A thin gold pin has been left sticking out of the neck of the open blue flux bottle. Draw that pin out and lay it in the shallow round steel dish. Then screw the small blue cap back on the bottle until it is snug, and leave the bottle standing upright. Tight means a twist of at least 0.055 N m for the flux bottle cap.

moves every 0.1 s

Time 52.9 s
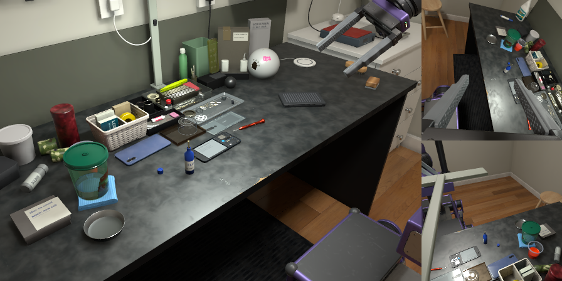C533 R561571429425564482457474586080e651489374

hold
R495503501503498500500
R486508504509496499494e496499509
R475514506516493498500e493498515
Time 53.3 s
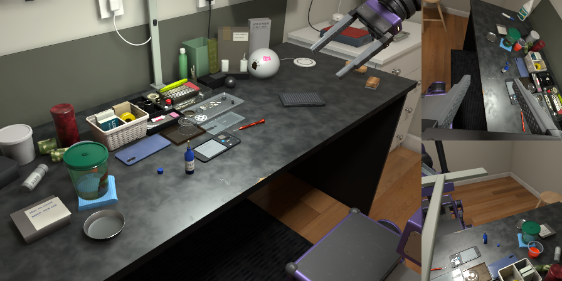C533 R557574430426566485453466582074e650489376

R466518508521490497500e486496520
R471515506518492497500e489497519
R487507503e500500511
Re508502507
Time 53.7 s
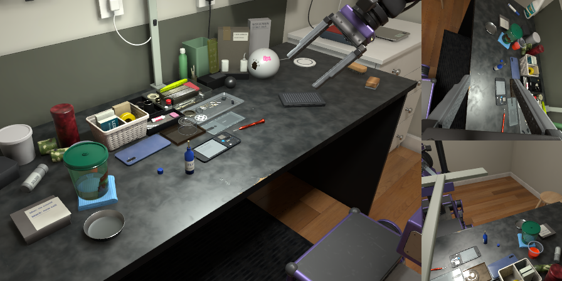C533 R548579432429570492445452569074e646488383

R499501501502499500495
R483510503512494498500e488498510
R468519507522489496500e471496515
R474515506517491496500e479498514
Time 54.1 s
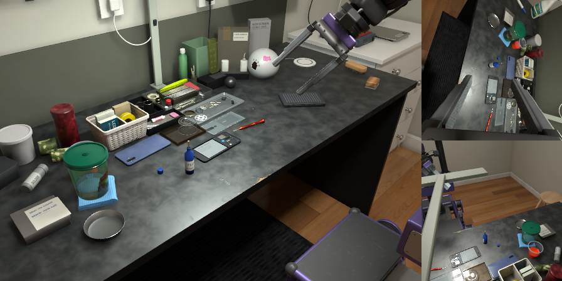C533 R539584433432574499436442551069e640487388

R491504502e499501511
Re510503510
R500500500500500500500e511503511
Re511504511
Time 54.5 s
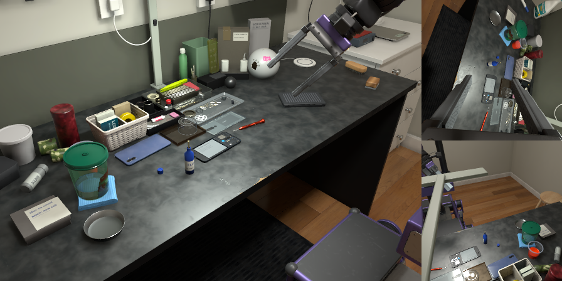C533 R538584433433574500435441549069e642488393

Re511504511
R499501500501500500495e508504511
R490506502507496498500e492500508
R480513504514492496500
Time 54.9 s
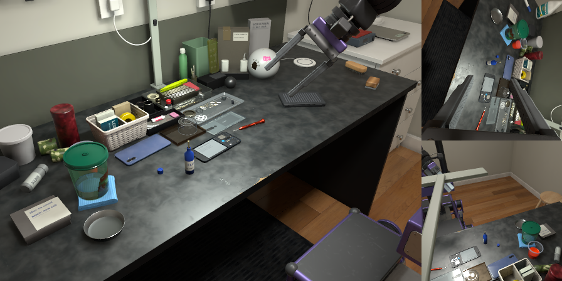C533 R535586434434575503432439541064e643489397

R475515504517490495495
R478513504515491495500
R482511503511493496500
R484510502509495497500
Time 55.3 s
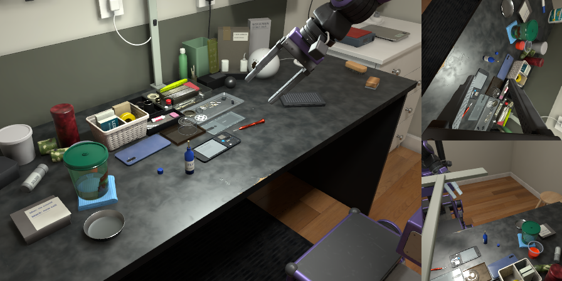C533 R526592435438578510425437520059e629488397

R484509502508495497500
R483510501508495497500
R484510501508495497500
R489507501506496497500e487502507
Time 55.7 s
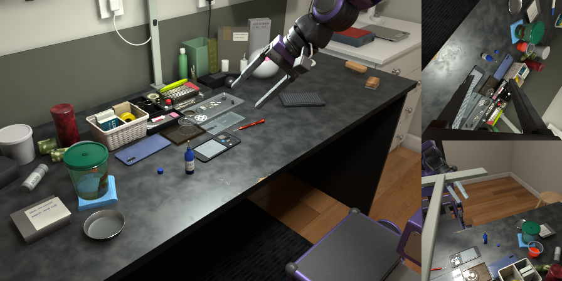C533 R520595436440578515422438507059e620489400

R495503500e497501507
R499501500501500500500e502501506
Re503501505
hold
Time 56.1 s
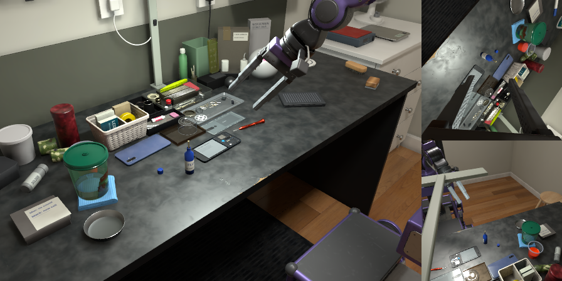C533 R519596436440579516421439505059e620489403

Re504501505
hold
Re504502506
hold
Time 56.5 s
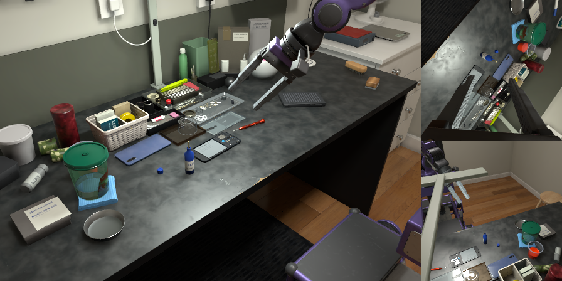C533 R519596436440579516421439505059e621490405

Re504502507
hold
Re505502508
hold
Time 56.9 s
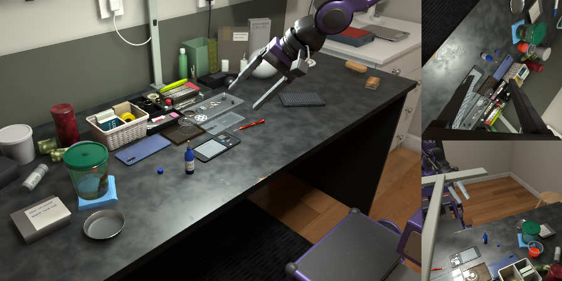C533 R519596436441579516421439505059e623491408

Re505503510
Re507504512
Re507504512
Re507505512
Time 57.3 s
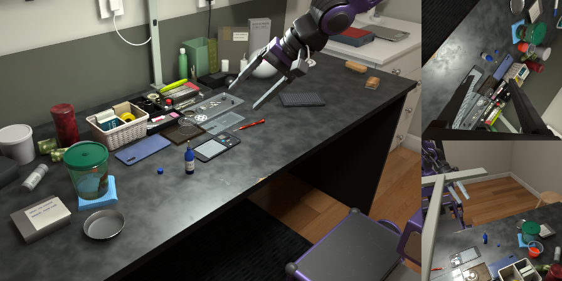C533 R519596436440579516421439505059e625492412

Re508506514
Re509507518
Re510509522
R500500500e512513525
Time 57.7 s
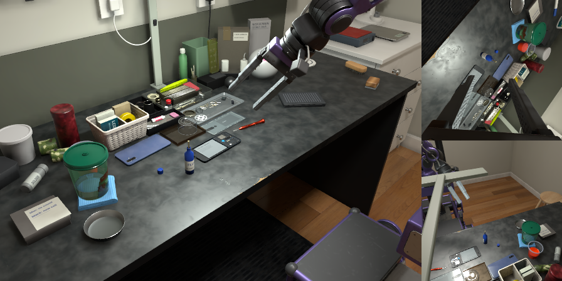C533 R519596436441579516421439505059e629495420

Re514518529
R495503501503498499495e505520532
R480513501513491494500e477522533
R466524501521485489495e449520526
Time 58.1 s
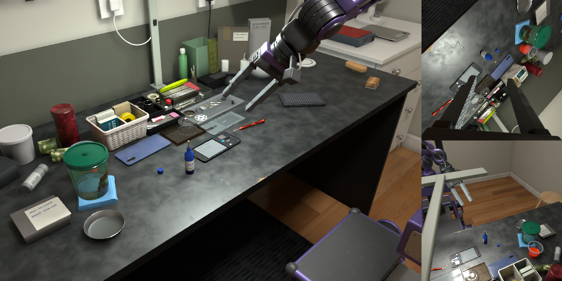C533 R513600436443580521418444490049e627504434

R463528501525483487500e438516513
R467527502526482486495
R471526503525482484500
R474526506523484484497e451530510
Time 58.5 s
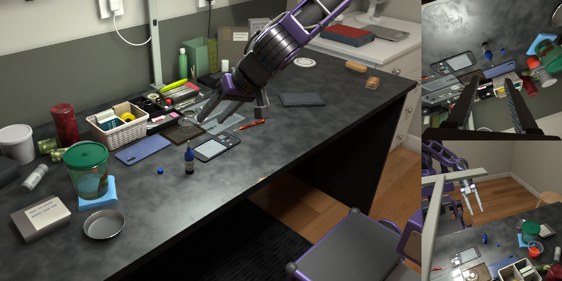C533 R498612437453580538417474450041e601512437

R477527508519486486500e461540519
R481528510514489489500e468540518
R487522507510492492500e478529511
R493514506507495495500e487521508
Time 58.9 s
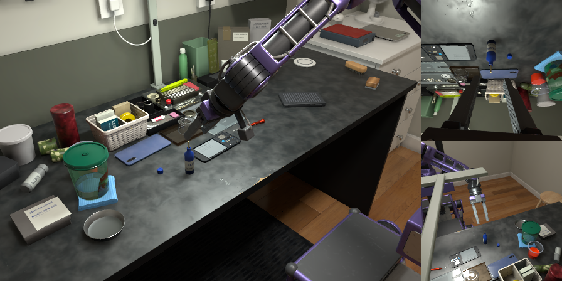C533 R491622440458578547424498435041e587528444

R498506504e495512506
hold
R500500500500500500500
hold
hold
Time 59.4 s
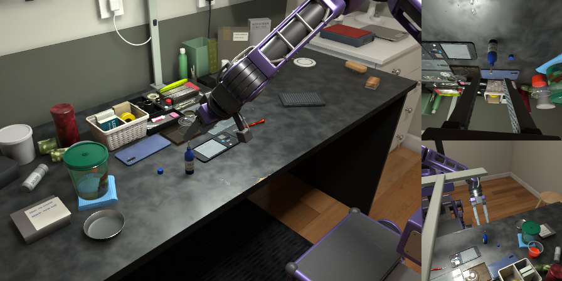C533 R490623441459578548424500435041e585531446

R497508505500500500490e498510505
R493516510500500500482e496521510
R492519512e495524511
R493517510500500500495e496521509
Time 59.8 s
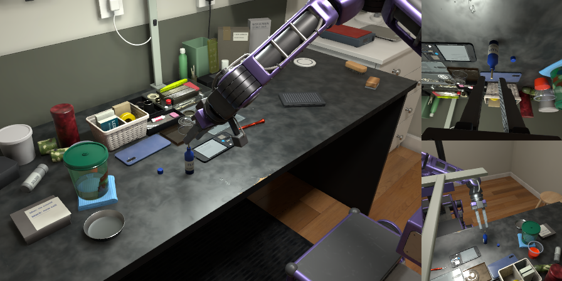C533 R488628444459578548424500435023e584538449

R494513509e497517507
R495510506e498513505
R497505503
hold
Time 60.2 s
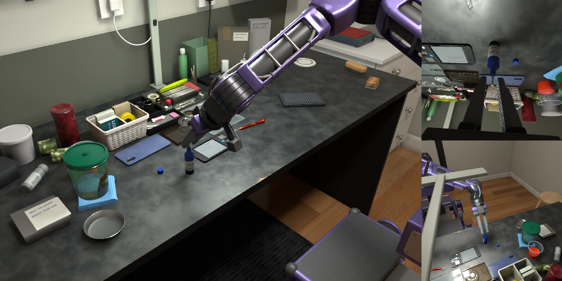C533 R486633447459578548424500435018e583544451

hold
R500500500500500500482
hold
hold
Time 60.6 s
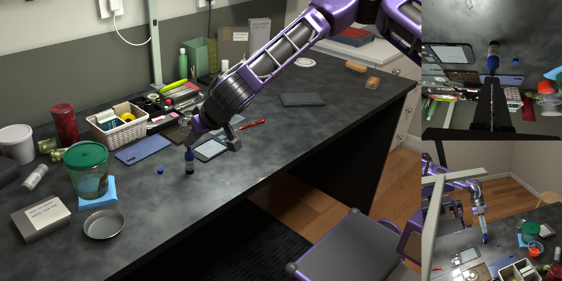C533 R486633447459578548424500435002e583544451

hold
hold
hold
R500492500
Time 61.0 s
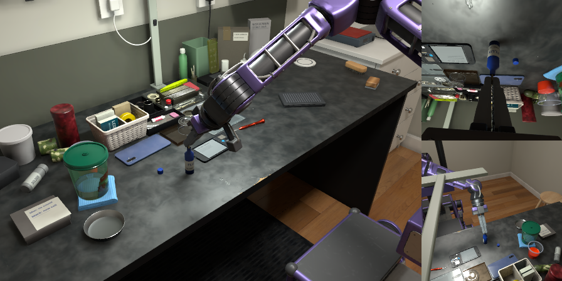C533 R486633447459578548424500435001e583544451

R500485500
R500482500
R500481500
R500480500
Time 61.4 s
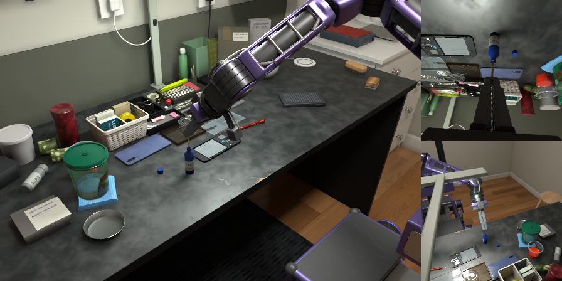C533 R486625447459578548424500435001e585539450

R500480501
R500481500
R500481500
R500481500
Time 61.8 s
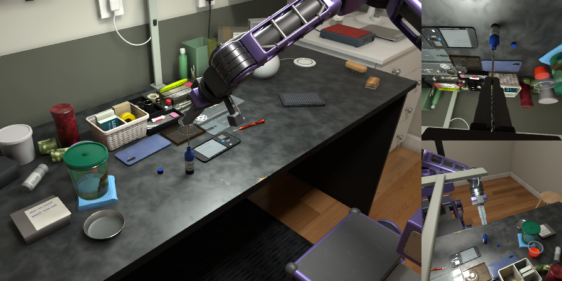C533 R486616447459578548424500435001e587535449

R500482501
R500485500
R500489500
R500494500
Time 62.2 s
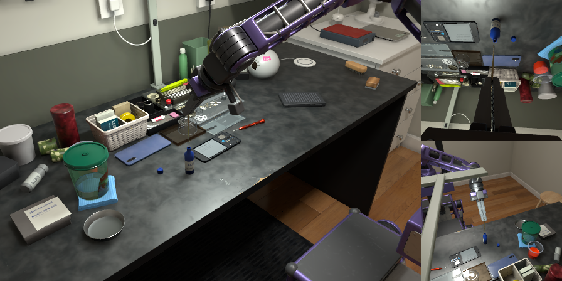C533 R486610447459578548424500435001e589532448

hold
hold
hold
hold
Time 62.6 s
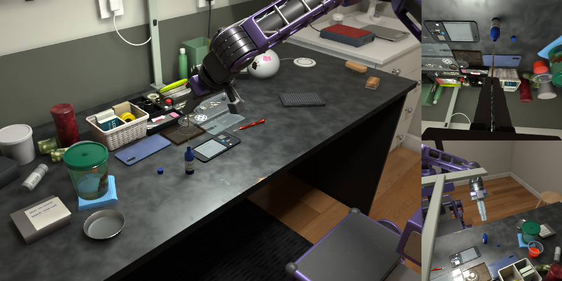C533 R486610447459578548424500435001e589531448

hold
hold
R502497498503495497500
R504494496507489495500
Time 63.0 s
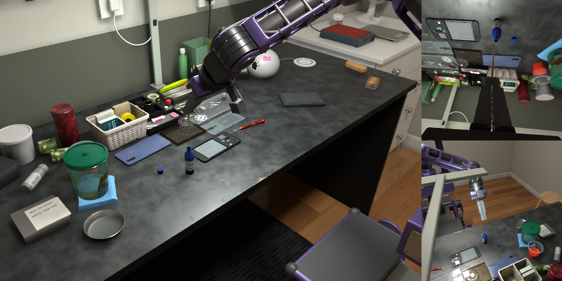C533 R486610447459578548426503432001e589531448

R507491493510484492500
R509490491513479489500
R511486489516474486500
R513484488519471484500
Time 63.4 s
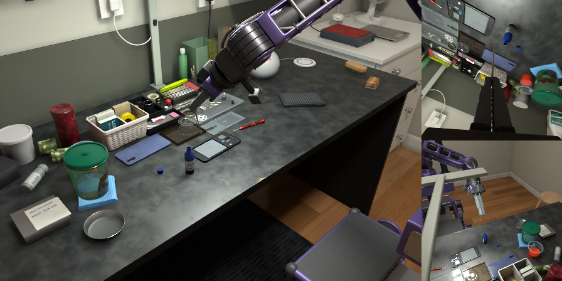C533 R491604443455574550459532415001e593524445

R513484487521470483500
R513484487522470482500
R513483487523471481500
R514483487523471481500
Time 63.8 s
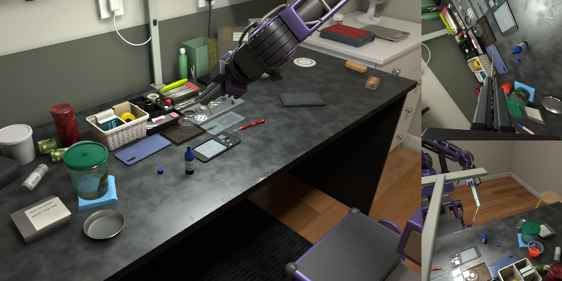C533 R497597437450569553510565425001e598514438

R513483487523471481500
R513483487523472481500
R513483486524472481500e514475472
R514484487524473481500
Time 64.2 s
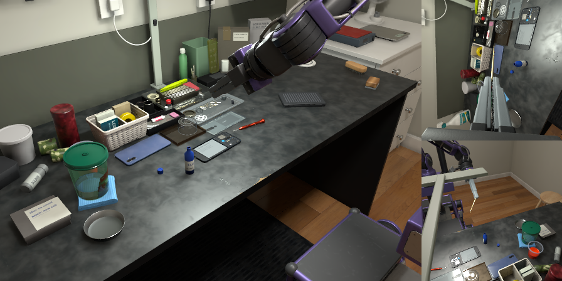C533 R503589431445563555555577466001e605503427

R514484487525474480500
R513484487526475480500
R512484487525476481500
R512485489523478482500
